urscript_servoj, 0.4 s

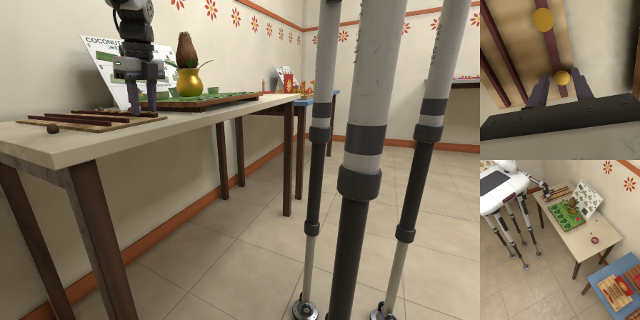R joints -59 95 102 139 103 75 -59, 577 -65 809, 13 -5 -99, -39 -92 0, 40. Torso joints 600. Base. Camera 243 496 866, 15 -93 -33, -99 -14 -5
servoj([-1.0246, 1.6548, 1.7740, 2.4307, 1.7943, 1.3030, -1.0379])
rq_move(162)
set_torso([0.600])
set_base([0.000, 0.000, 0.0000])

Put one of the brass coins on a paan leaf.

servoj([-1.0244, 1.6537, 1.7772, 2.4305, 1.7975, 1.3017, -1.0385])
rq_move(209)
